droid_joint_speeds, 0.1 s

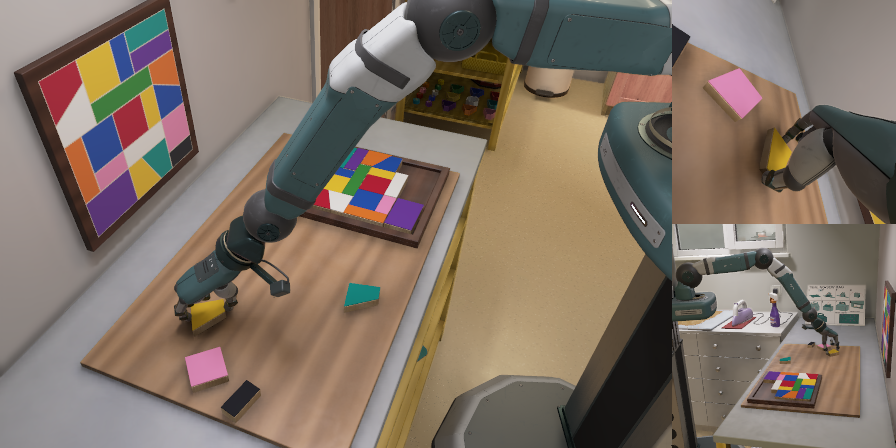R joints -4 74 74 -8 -23, 731 45 34, 9 -23 -97, 93 37 0, 34, tips 15 14 125, 15 80 125, 6 45 65. Torso joints 763. Base. Camera 492 621 746, 3 -75 -66, -100 -5 0

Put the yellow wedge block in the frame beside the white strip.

[-0.04, 0.00, 0.14, -0.32, -0.62, 0.81, 0.000, 0.000, 0.000, 0.000, 0.000, 0.000, 0.000, 0.000, 0.000, 0.000, 0.000, 0.000, 0.00]
